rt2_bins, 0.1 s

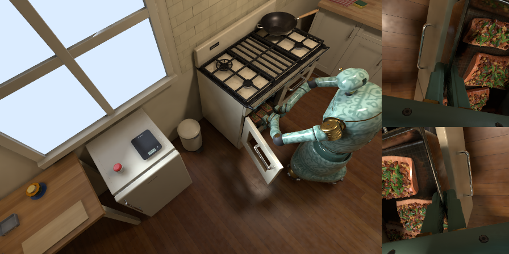R 537 -31 536, 37 -9 -92, -90 20 -38, 7. L 569 119 536, 37 -8 -93, 91 -20 38, 7. Base. Camera 317 1181 2218, 40 -33 -85, -78 -62 -13

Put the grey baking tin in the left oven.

0 128 128 128 128 128 128 243 128 128 128 128 128 128 243 129 128 128
